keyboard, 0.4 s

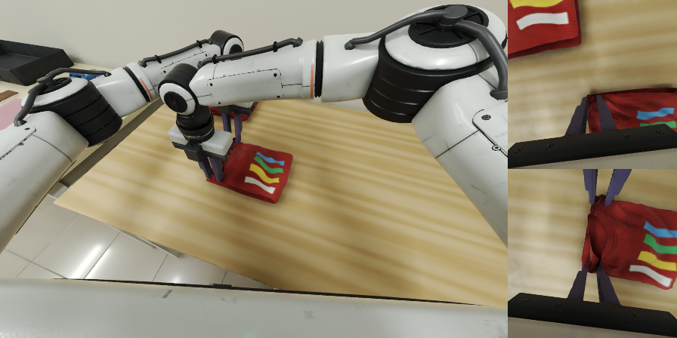R -114 403 286, -1 100 6, 95 2 -32, 22. L -69 403 438, -3 100 -3, 95 2 -32, 22. Base. Head 3 53. Camera 435, 0 80 61, 100 0 0

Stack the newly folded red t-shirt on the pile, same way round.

R> a20 f1 w6 i1 j2 L> a17 f1 w5 i1 j2
